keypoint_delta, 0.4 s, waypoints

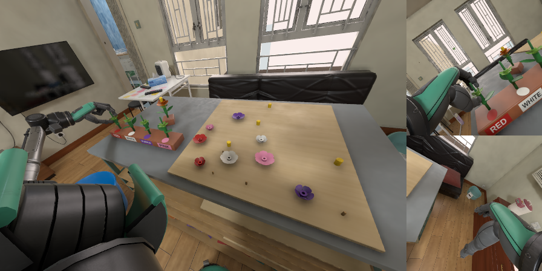R 498 82 -42, 0 100 0, 70 0 72, 96, tips 15 -12 123, 21 106 124, 4 106 125, -13 107 122, -28 104 102. L -480 263 550, 43 77 47, -47 64 -61, 22, tips 15 -27 124, 23 -65 126, 6 -65 125, -10 -41 61, -21 -40 55. Base. Head 45 30. Camera 1216, -10 62 78, 99 16 0

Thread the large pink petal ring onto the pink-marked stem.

R500500500 L500500500490513487510485513t500509500i500489500m500488500r500501505l500501503 B500500500
